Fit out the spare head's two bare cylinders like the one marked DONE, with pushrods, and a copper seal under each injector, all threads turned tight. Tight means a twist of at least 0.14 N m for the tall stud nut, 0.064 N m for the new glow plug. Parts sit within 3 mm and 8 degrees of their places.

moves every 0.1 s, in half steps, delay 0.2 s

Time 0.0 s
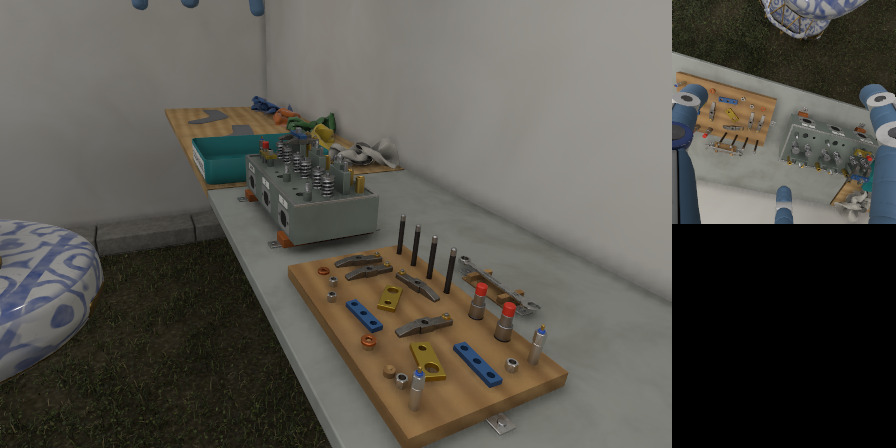C524 R456492390500600500479500598142t500418647i571541647m429541647e385442352

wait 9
R500500500500502500500
R500500500500516500500t500506500i495497500m505497500
R500500500500528500500t500512500i490494500m510494500
R500500500500522500500i490494500m510494500
Rt500509499i491495499m509495499
Rt500506500i491495500m509495500
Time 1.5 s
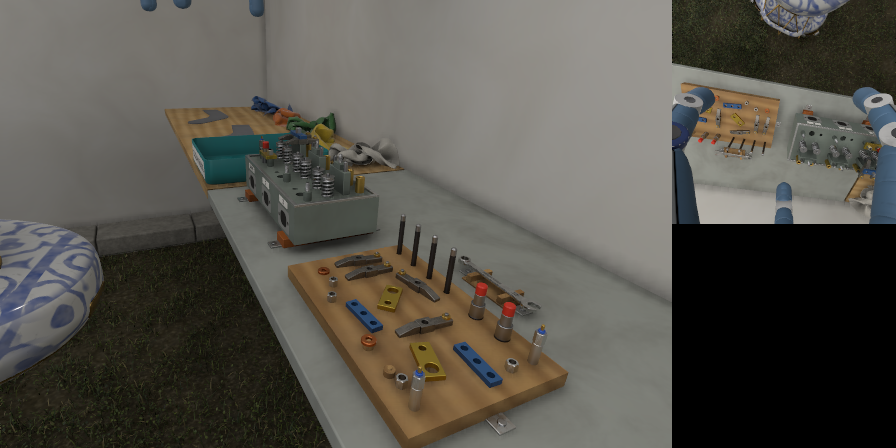C524 R456493390500600500492500600131t500427647i564537647m436537647e385442352

Rt500505500i490495500m510495500
Rt500506500i490494500m510494500
Rt500507500i490494500m510494500 B502500502
Rt500508500i490494500m510494500 B509501509
Rt500508500i490494500m510494500 B519503518
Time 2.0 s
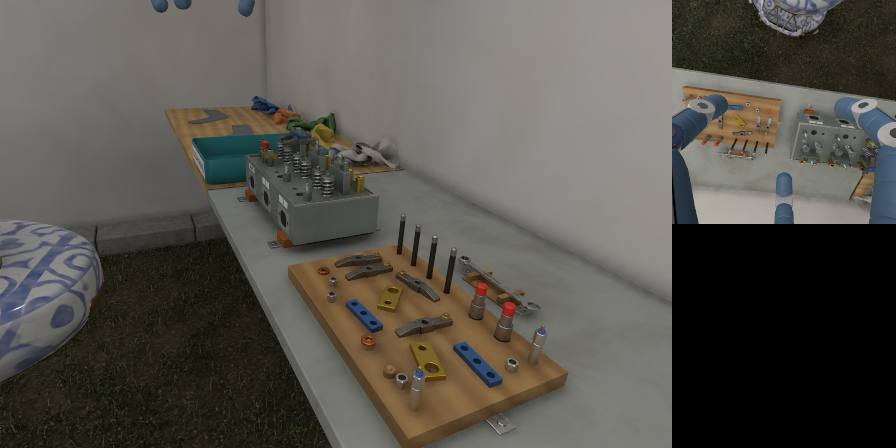C524 R456493390500600500493500600102t500437647i550529647m450529647e385442352

Rt500508500i490494500m510494500 B528504526
Rt500508500i490494500m510494500 B535505533
Rt500509500i489494500m511494500 B540506538
Rt500509500i489494500m511494500 B542507541
Rt500512500i489494500m511494500 B542507540
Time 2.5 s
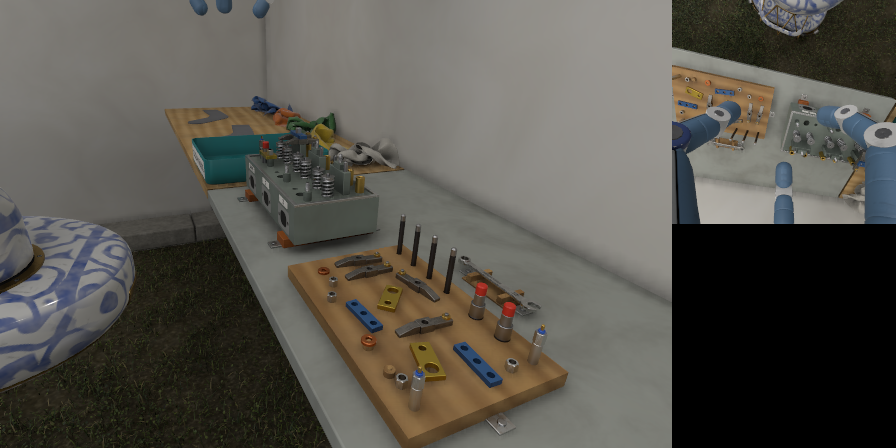C524 R464492402500600500485500599072t500449647i535520647m465520647e395442357

Rt500512500i489494500m511494500 B539506537
Rt500512500i489493500m511494500 B533505531
R499498498t500512500i495497500m505497500 B525503524
Rt500512500i495497500m505497500 B515502515
Rt500512500i497498500m503498500 B506501507
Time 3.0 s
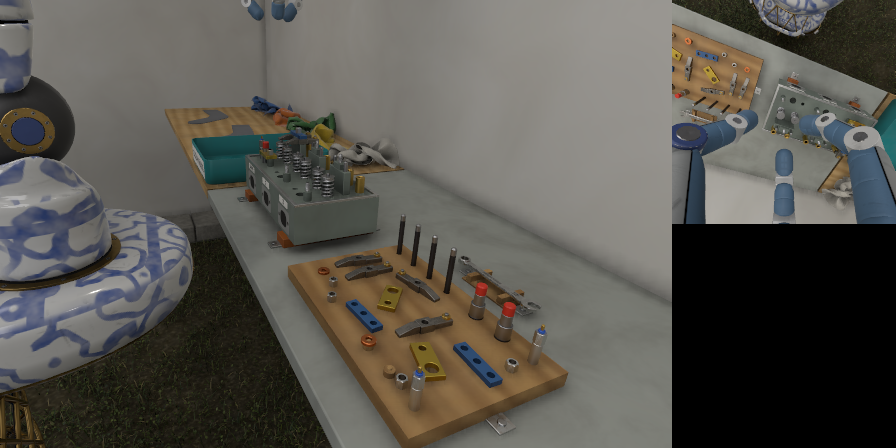C524 R475493423500600500472500596037t500466647i520511647m480512647e413442370

Rt500503499i494497498m505497498
Rt500510496i484491492m516490492
Rt500504500i499500500m501499500
Rt500507498i494496497m506496497
Rt500511496i490494494m510494494
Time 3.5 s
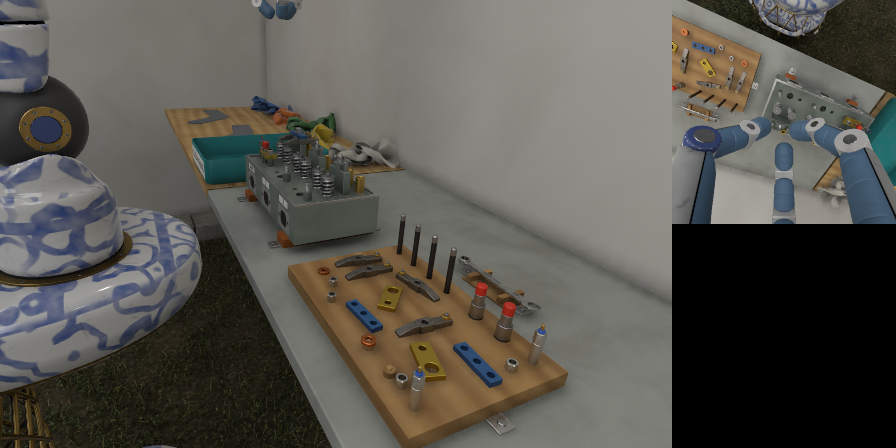C524 R476492426500600500470500595012t500480645i509505644m490506644e416442372

Rt500499501i504502502m497502502
Rt500497503i508505504m492505504
hold
hold
R517520498
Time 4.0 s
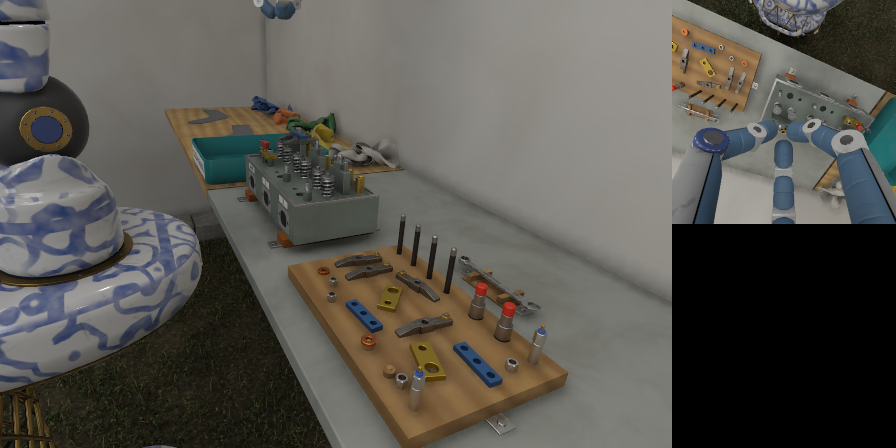C524 R476492426500600500470500595014t500483646i512507645m488507645e416442372

R534542496500502500500
R550564492500504500500
R560576489500504500500
R564582489500504500500
R565582491
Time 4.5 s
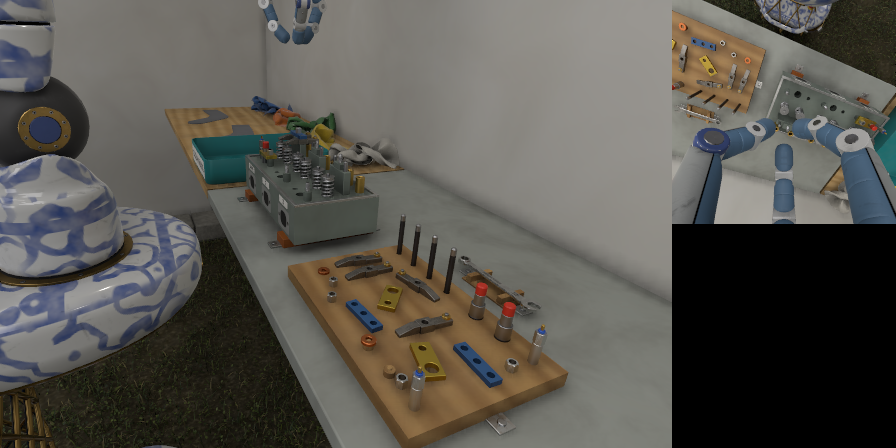C524 R484502425500600500472500596019t500482647i515509647m485509647e419443374

R565584491501504497500
R567584490501504497500
R567584490499504498500
R567582490500504500500
R567582490502504499500
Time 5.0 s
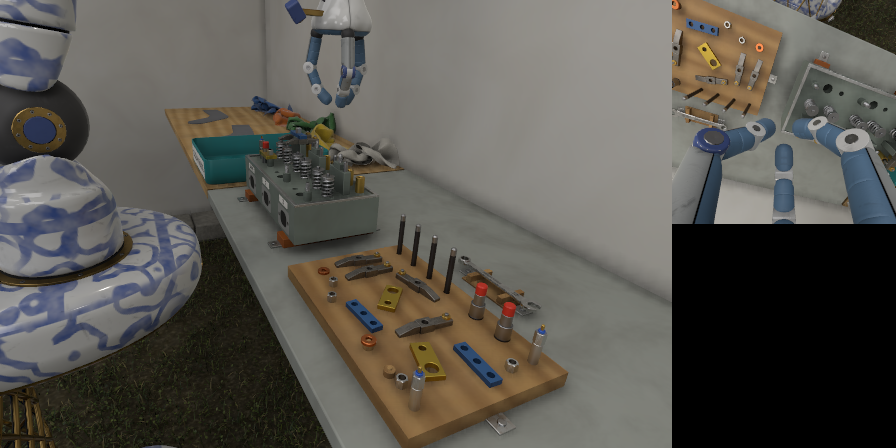C524 R501525422500600500475500597019t500482647i515509647m485509647e430445383

R567584490501504497500
R567584490501504497500
R565582491501504497500
R562584490501504497500
R559582492499504498500
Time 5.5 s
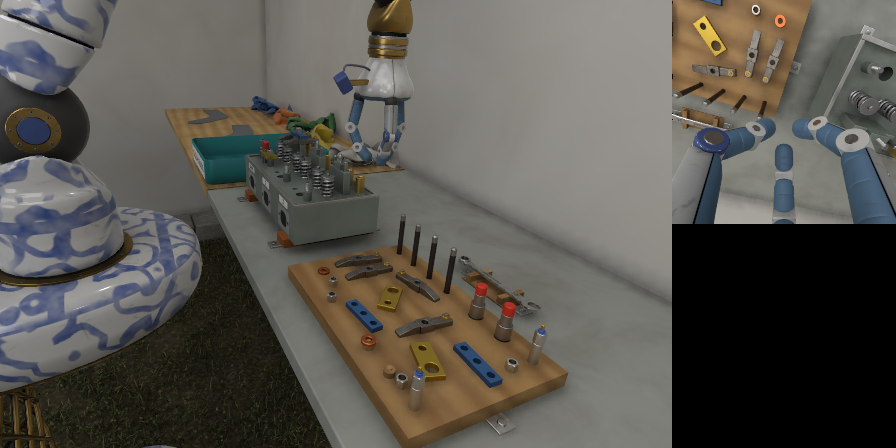C524 R519547420499600500478500598019t500482647i515509647m485509647e447453392

R546568494
R529550496
R512526498
hold
hold
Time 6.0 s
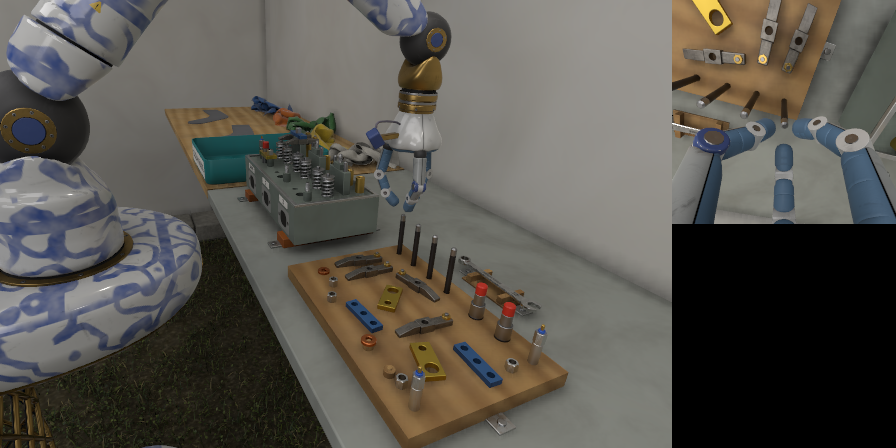C524 R531564418499600500480500598019t500482647i515509647m485509647e462463396

R500500500
R500502500
R498512501502502499500
R496524502
R496524502
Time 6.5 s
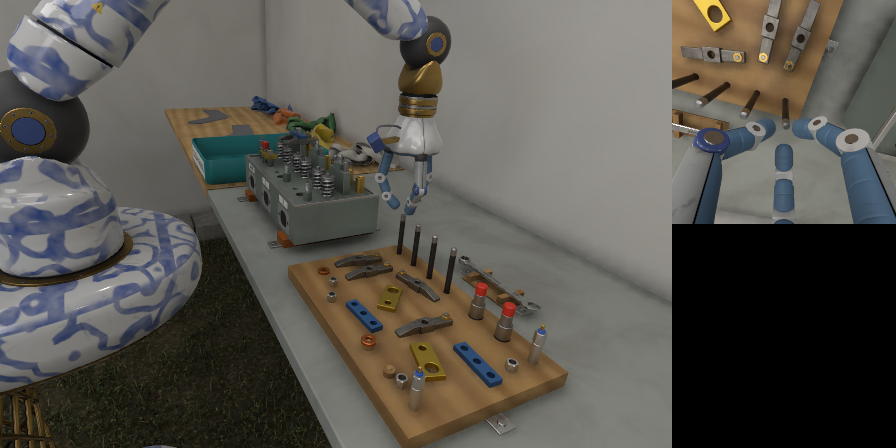C524 R531565418500600500480500598019t500482647i515509647m485509647e462464397

R498518501499500498500
R500512500
hold
R500502500
hold
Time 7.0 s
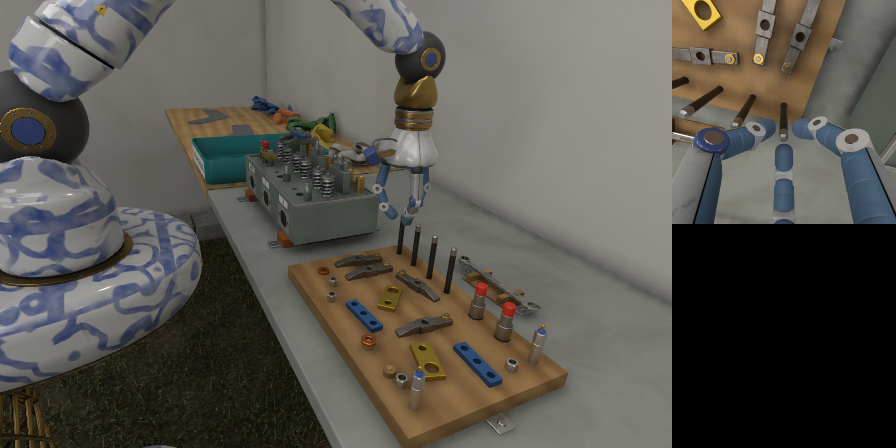C524 R530570419501600500481500598019t500482647i515509647m485509647e463465397

hold
Rt500506500i496497500m504498500
hold
Rt500506500i496497500m504497500
Rt500506500i495497500m505497500
Rt500506500i495498500
Rt500506500i495497500m505497500
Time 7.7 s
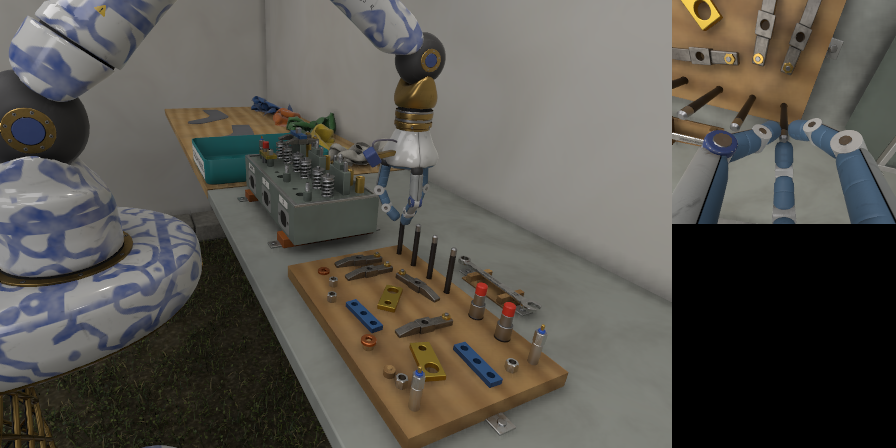C524 R530570419501600500481500598009t500488647i511506647m488507647e463465397

Rt500503498i496498498m504498498
Rt500507496i491494494m510494494
Rt500510493i486492490m514492490
Rt500511493i486492490m514492490
hold
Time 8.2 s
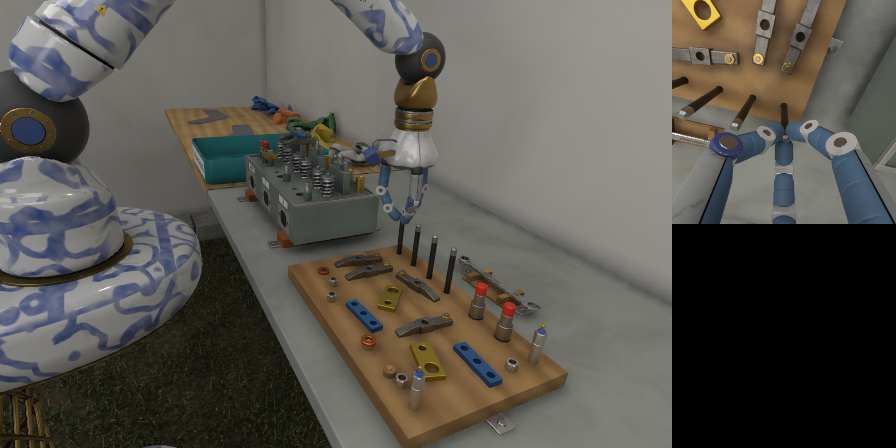C524 R530570419501600500481500598004t500491647i509505647m490505647e463465397

hold
Ri487493492m513492492
Rt500510495
hold
R500486500
R500460500
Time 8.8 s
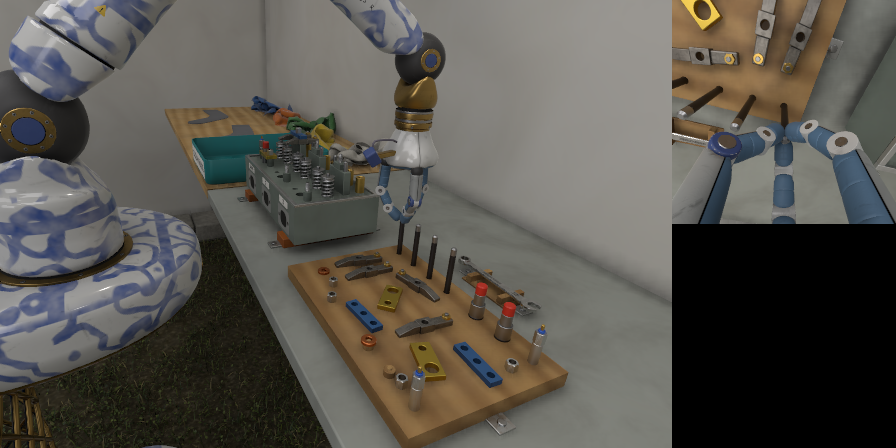C524 R530570419501600500481500598003t500492646i509505646m491505646e463465397

R499430498e475478495
R500406500
R494396510501502502500
R488398520501504502500
R477412542
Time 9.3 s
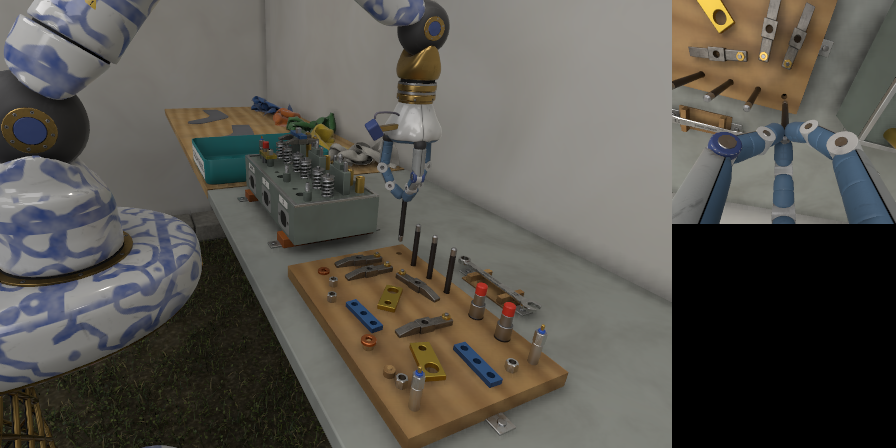C524 R530557419502600500481500598003t500492646i509505646m490505646e459461396

R465434568500502500500
R457460586500504500500
R453480592
R452492595498504501500
R451496596
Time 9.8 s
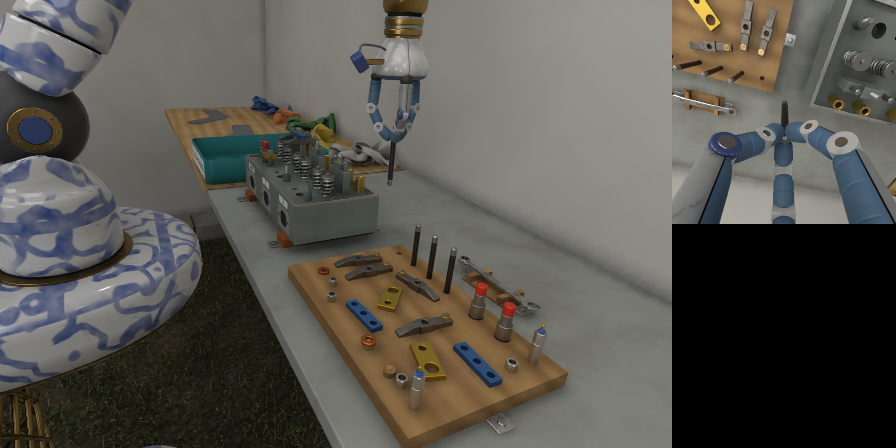C524 R523537432502600501484500599003t500492646i509505646m490505646e451456397

R450498598501504502500
R451498596m514493492
R452498595502504499500
R451498596e486522548
R451498596500502500500e488526551
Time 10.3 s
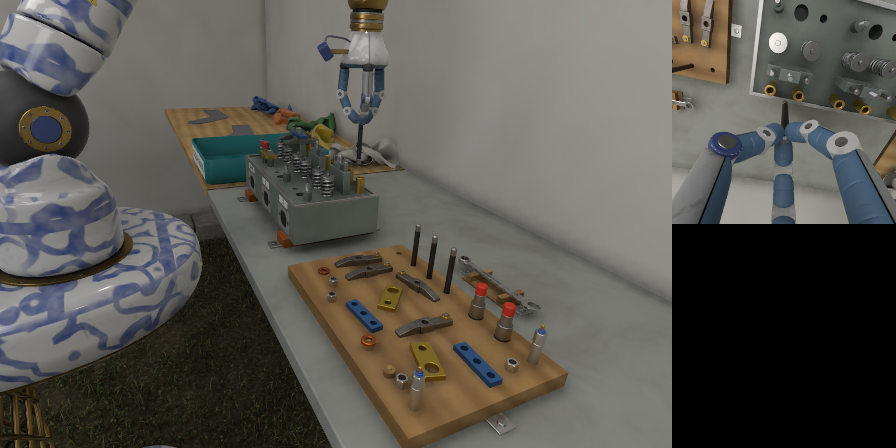C524 R510535457501600500487500599003t500492646i509505646m490505646e447459406

R452500595501502502500e493532551
R459506582503504501500
R470514559
R482514534
hold
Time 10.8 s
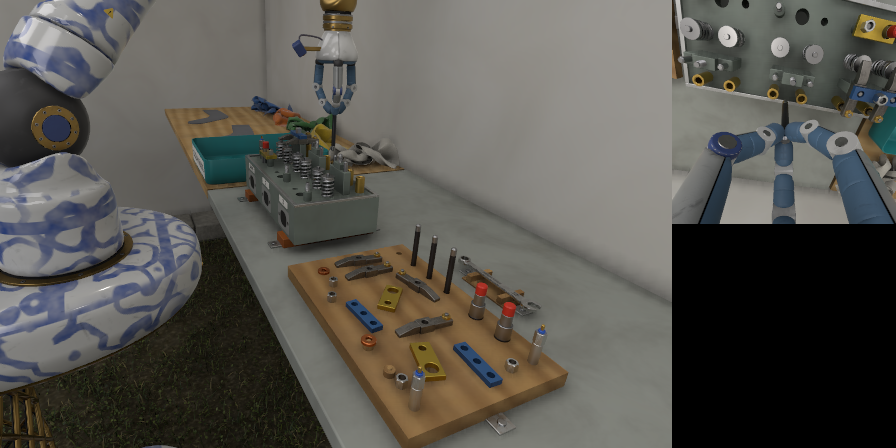C524 R497536482501600500490500600003t500492646i509505646m491505646e445466419

R499500503
hold
hold
R500500500
hold
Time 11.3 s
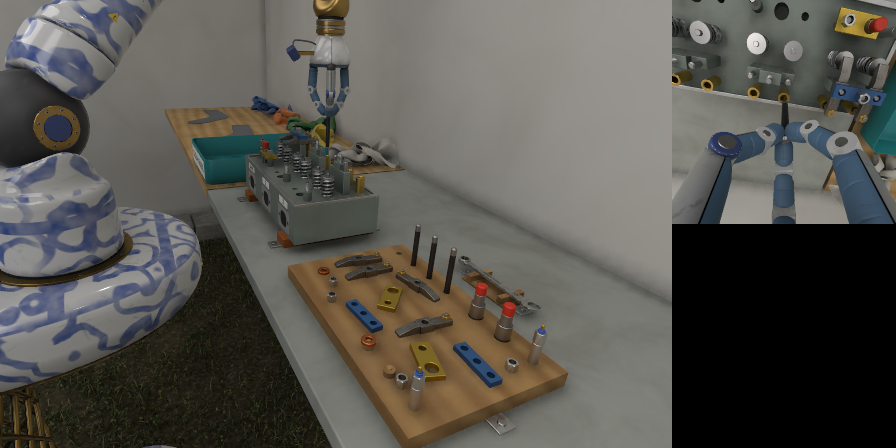C524 R495538486501600501491499600003t500492646i509505646m491505646e444468422

R498508496499500498500
R497516495
R497522495
R499526498
R500542500
R500560500
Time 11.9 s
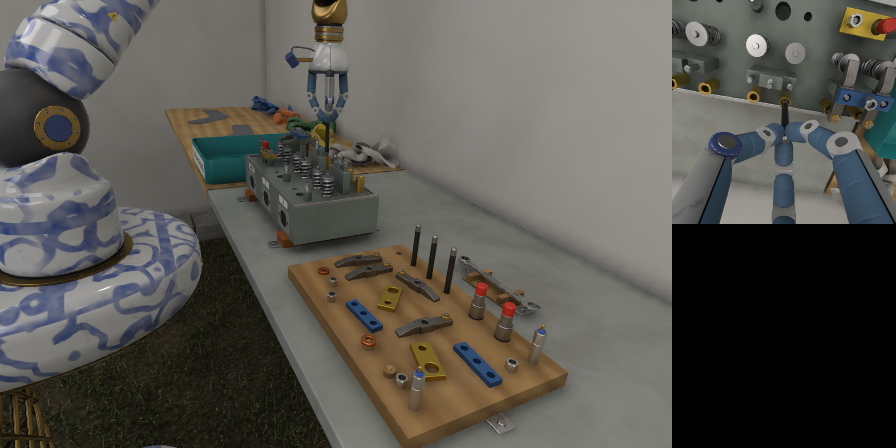C524 R495541485502600500491500600003t500492646i509505646m491505646e444468421

R499568498
R499566498
R502548499
R502530499
R500514500
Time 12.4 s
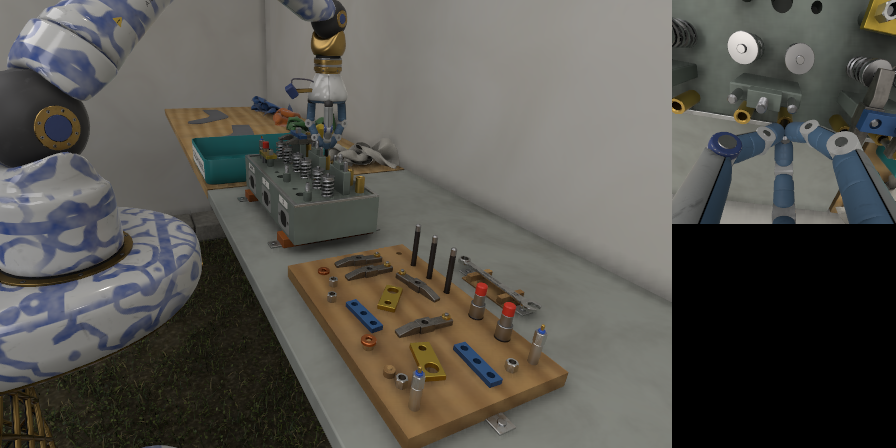C524 R494557485501600500491500600003t500492646i509505646m491505646e445470424

R500506500
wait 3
Rt500505497i493497496m507496496
Rt500501500i499500500m501500500
R499498498t500499500i501500500m499500500
R499492498t500498500i501501500m499501500
R500472500t500498499i502501499m498501499
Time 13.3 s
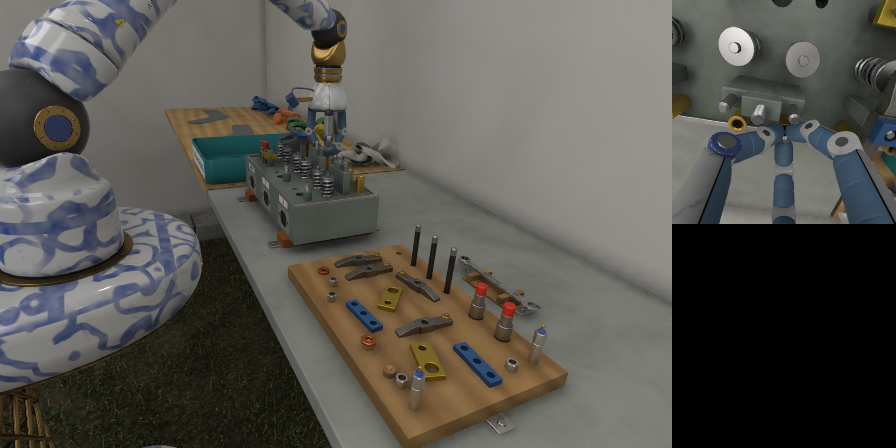C524 R495560485502600500491500600005t500491647i509505646m490506646e446472425

R503450496t500497499i502501499m498501499
R512436476500502500500t500493500i505503500m495503500
R524434451500506500500m496502501
R536458427498508501500
R547488412498510501500
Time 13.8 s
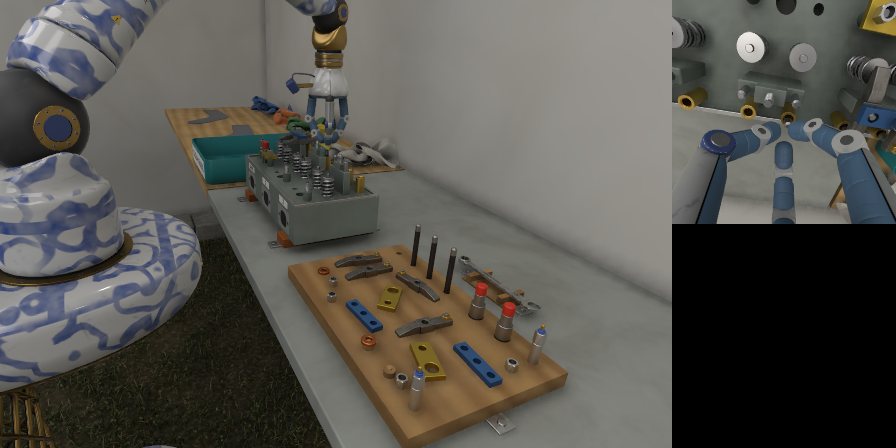C524 R496551483502600500491500600012t500487646i512507646m487507646e445468422

R549508407500510500500
R548514405500510500500
R548518405498508501500e511488469
R549520407498510501500e514492475
R549518407500510500500e517494473
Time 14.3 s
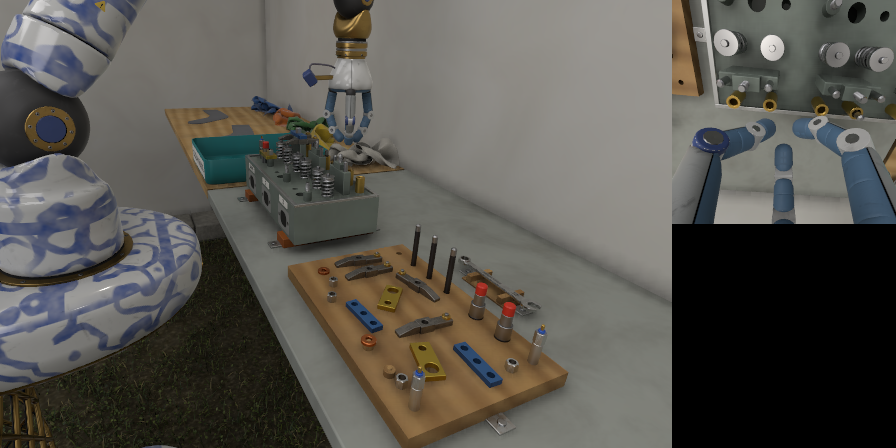C524 R507547461502600500500500600020t500482647i516509646m484509647e447461410

R549518404500510500500
R549518407500510500500
R549518409500510500500
R549518407498510501500
R549520407498510501500
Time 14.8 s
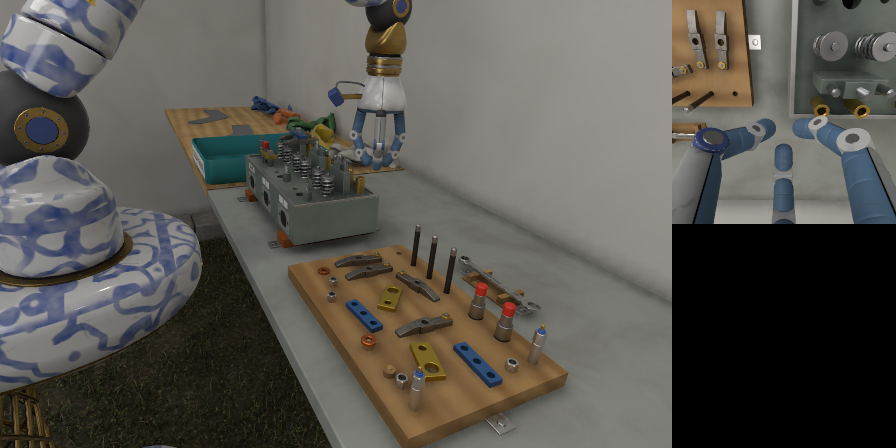C524 R520553436501600500508500600020t500482647i516509646m484509647e452460402

R546526411499510498500
R542534417499508498500
R529538440500506500500
R518538466
R506524486
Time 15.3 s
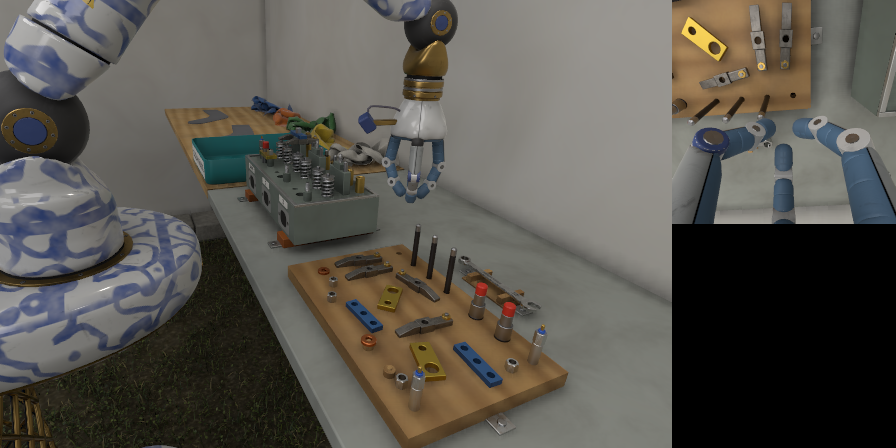C524 R533559413501600500517500599020t500482647i516509646m484509647e460462396

hold
hold
hold
hold
R501512502
R501524502
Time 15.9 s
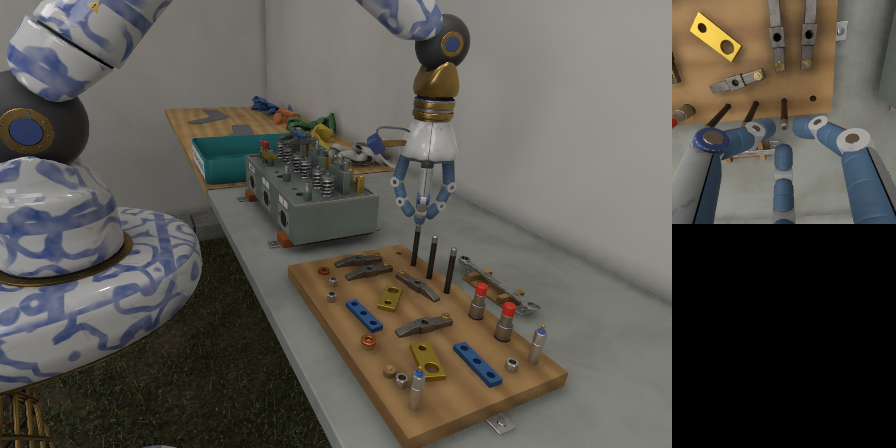C524 R535564408501600500518500598020t500482647i516509646m484509647e464464394

R501526502
R500520500
R499512498
R500506500
R500502500
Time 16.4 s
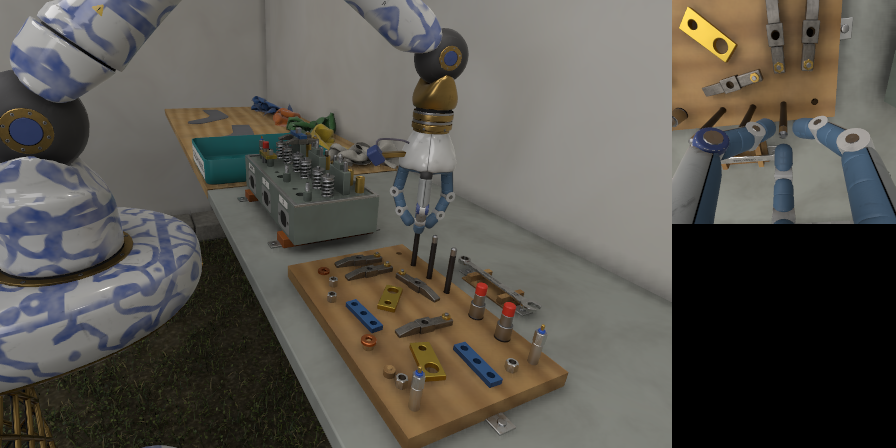C524 R535569408501600500518500598020t500482647i516509646m484509647e465466395

hold
hold
Rt500503500i498499500m503499500
Rt500505500i496498500m505498500
Rt500505500
Rt500505500i496498500m505497500
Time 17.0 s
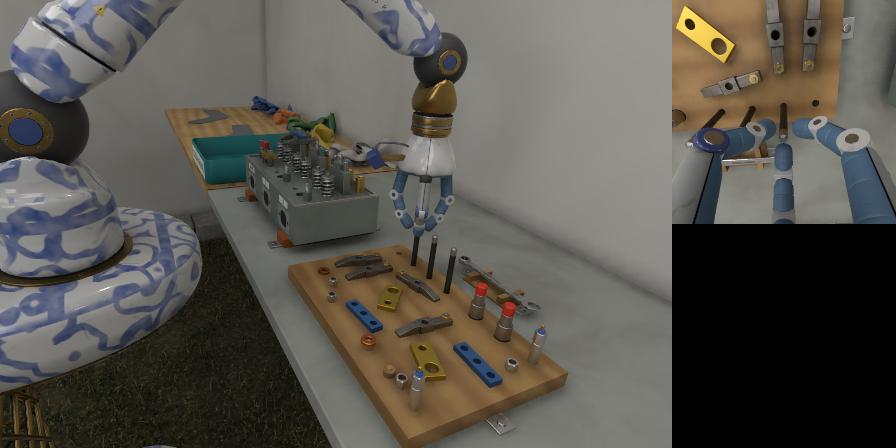C524 R535570408501600500518500598018t500484647i515509647m485508647e466466395

Rt500505500i496497500m505497500
Rt500505500i496497500m505497500
Rt500503500i495497500
Rt500504498i495497497m506497496
Rt500507495i490494493m511494492
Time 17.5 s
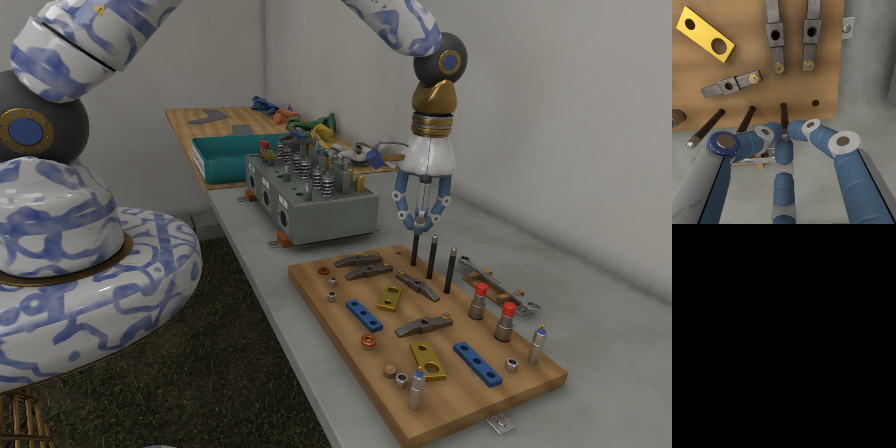C524 R535570408501600500518500598006t500490647i511506647m491505648e466466395

Rt500511493i486492490m515491489
Ri486493491m514492491
Rm513492492
hold
hold
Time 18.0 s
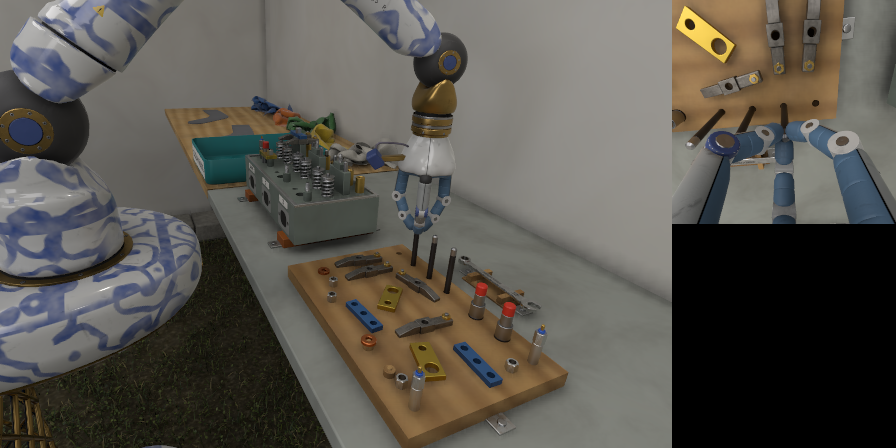C524 R535570408501600500518500598003t500491646i510505646m492505646e466466395

R500474500
R500444500
R497418504
R496406509500502500500
R488404524e466476504
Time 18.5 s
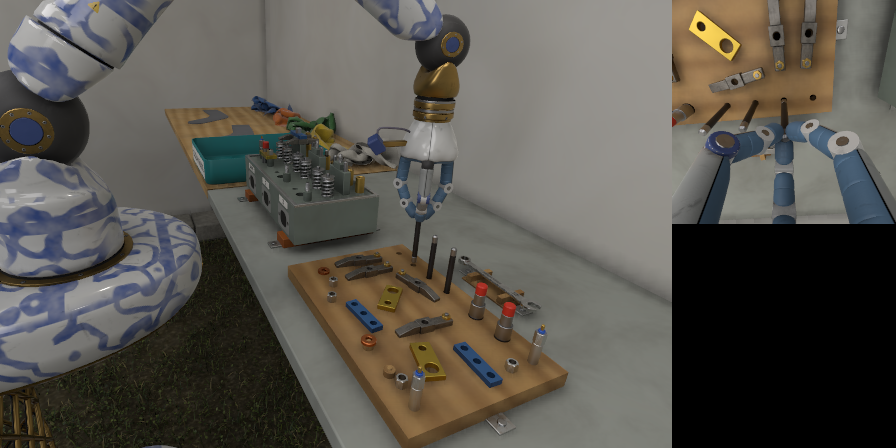C524 R535563408501600500518500598003t500491646i510505646m492505646e464464394

R477412543498502501500
R466434565499504503500
R458456580
R454472589500504500500
R451482593
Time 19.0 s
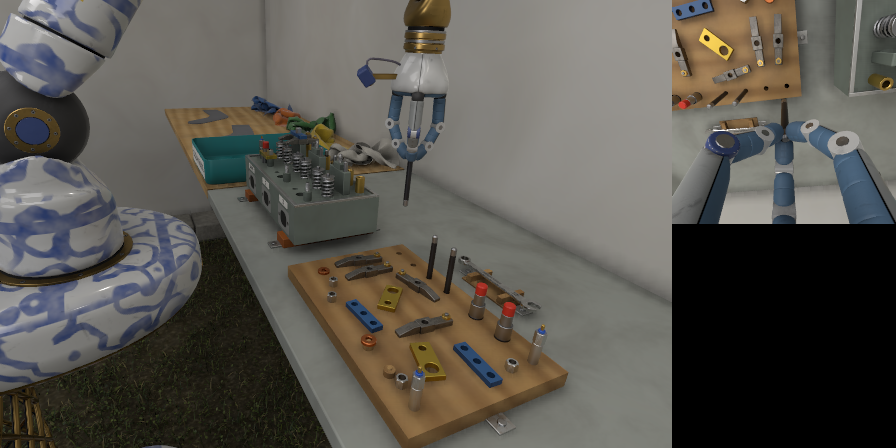C524 R530541419500600500521500598003t500491646i510505646m492505646e455458395

R451486593500502500500
R451486593501502502500
R451486593501504502500
R451486591
R451486593502504499500
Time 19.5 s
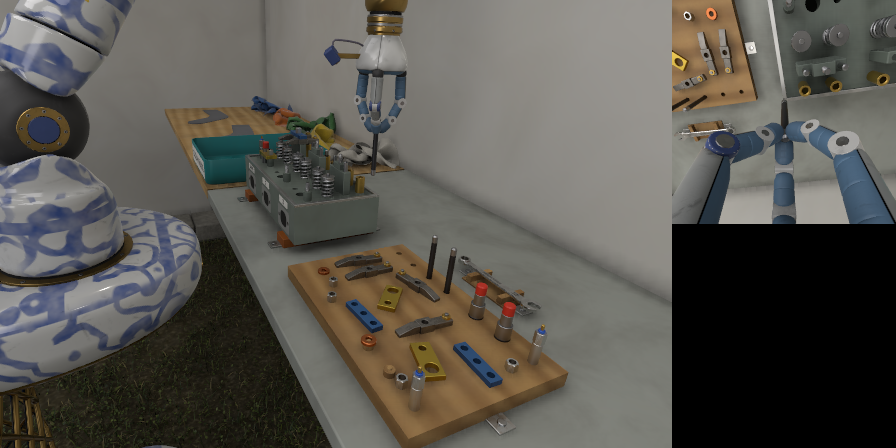C524 R517536444501600499523501597003t500491646i510505646m492505646e448457402

R453488592
R453496592500502500500
R457504586500502500500
R468518564
R480526535
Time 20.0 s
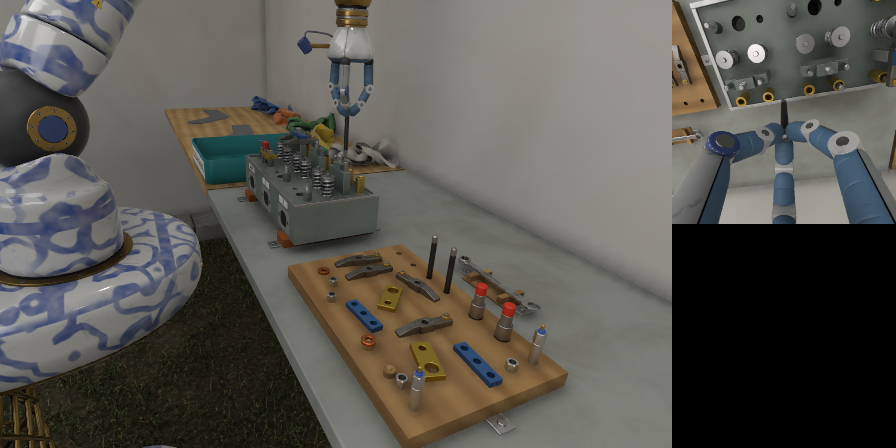C524 R504534468501600499526501597003t500491646i510505646m492505646e445461411

R492520515501502502500
hold
hold
R499498498
R499500498502500499500
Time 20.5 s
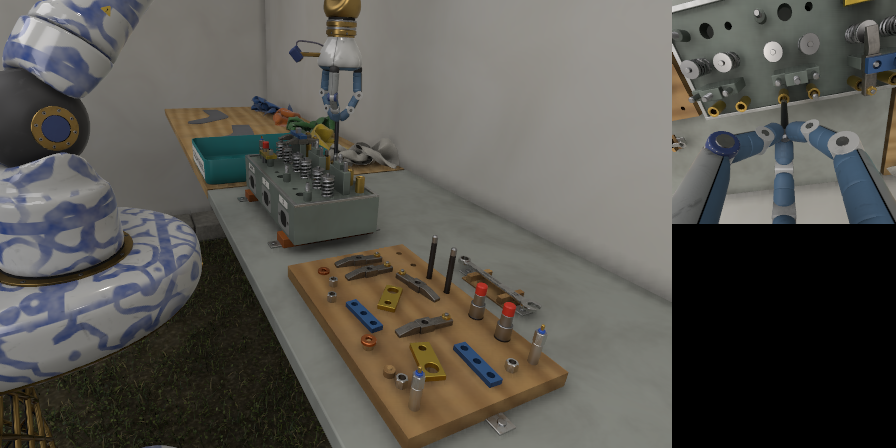C524 R500538475500600499527501596003t500491646i510505646m492505646e445464417

R498506496504500498500
R497512495e489492497
R498518496502500499500e492498502
R501526497m512491492
R502544499
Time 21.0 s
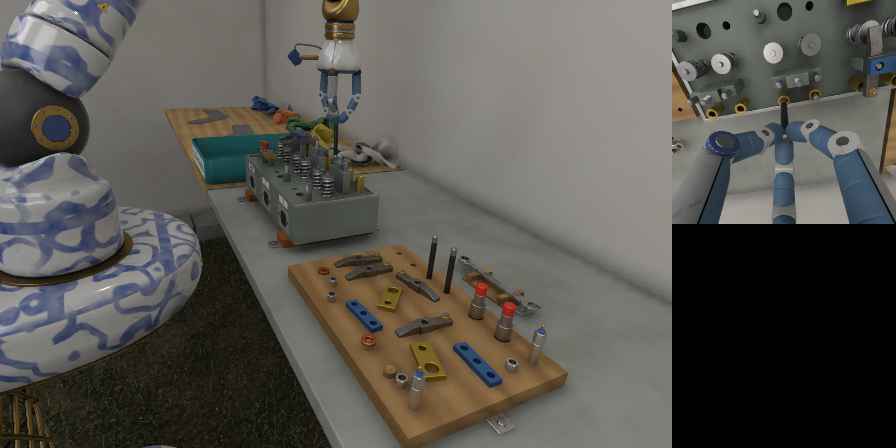C524 R500540475501600501527499596003t500491646i510505646m492505646e444463416

R502560499
R500568500
R500564500
R500548500
R500530500
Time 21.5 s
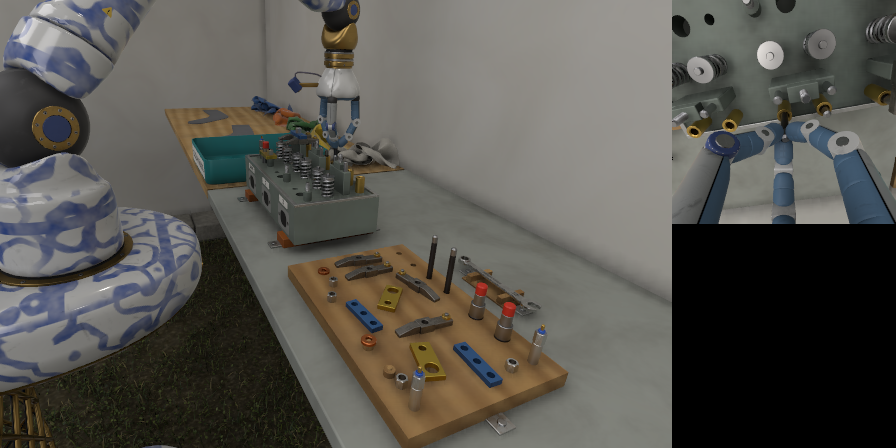C524 R500554475501600501527499596003t500491646i509505646m492504646e445465418

R499514498
R499506498
hold
hold
hold
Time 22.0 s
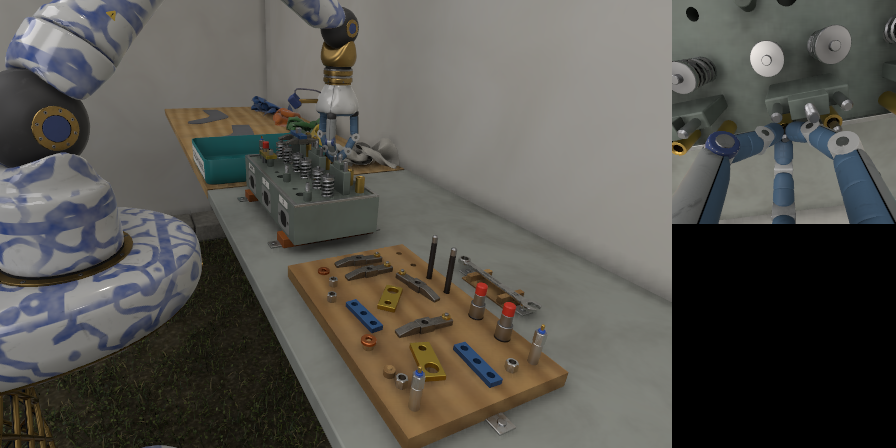C524 R500560475501600501527498596003t500491646i509505646m492504646e446467420

R500500500500498500500t500505497i493496496m506496496
Rt500499500i499500500m501500500
R500498500i501501500m499500500
R500492500t500499500i501501500m499501500
R502472499t500498500i502501500m498501500
R502452495t500497500i502501500m498501500
R512436476t500494500i505503500m494503500
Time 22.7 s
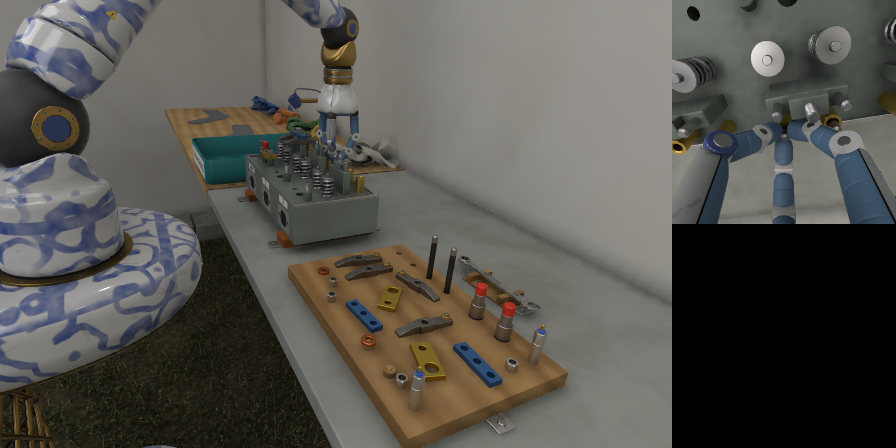C524 R500559475501600501527498596007t500489646i511506647m490505647e446467420

R525434453i503502500m495503500
R537460429
R543492414i501501500
R548512410
R548520410
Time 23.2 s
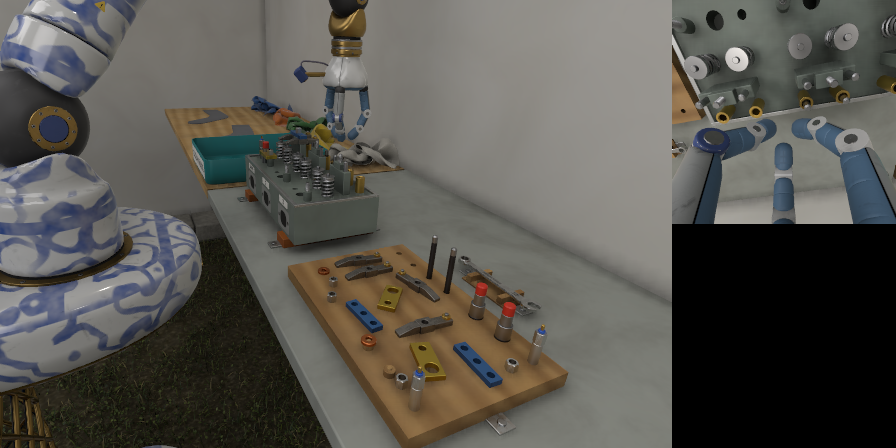C524 R505546466502600502527498596018t500483646i515508647m485508647e445461412

R547522408e517496476
R547522408
R546522411
R548522410
R547522408498498501500
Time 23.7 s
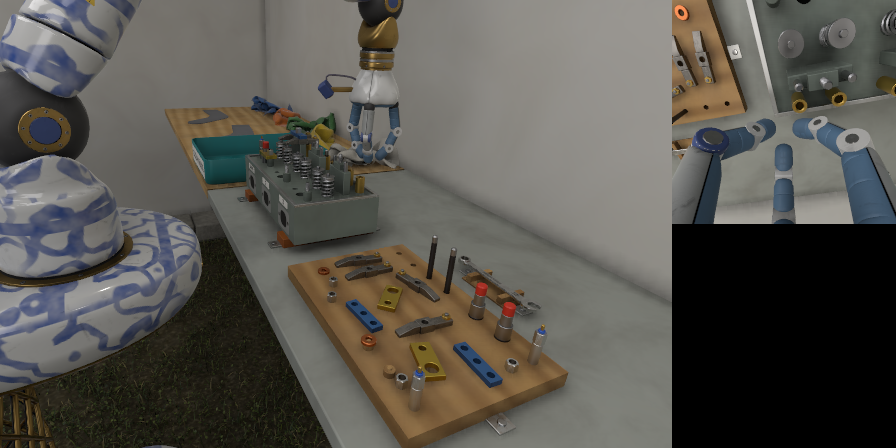C524 R517551442501600501526498596019t500483646i516509647m484509647e450459404

R548522410
R548524410
R548524410
R545524413
R543526419
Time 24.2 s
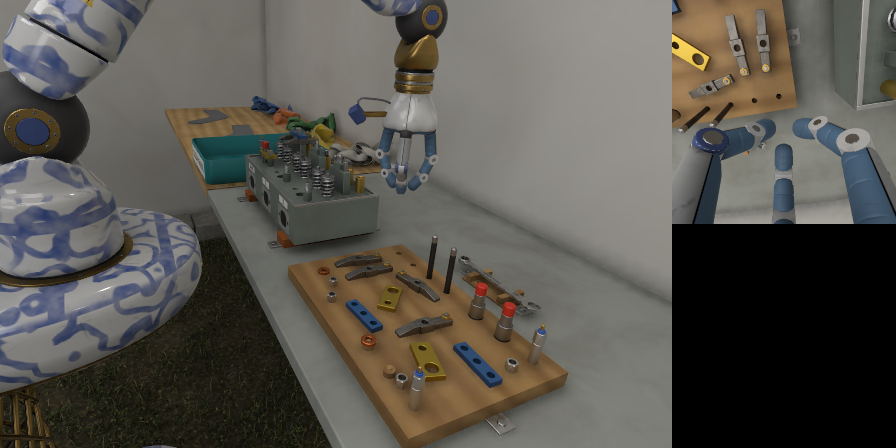C524 R530557418500600501526499597020t500483646i516509647m484509647e458461396

R533528438
R523528457
R509516479
hold
R500500500
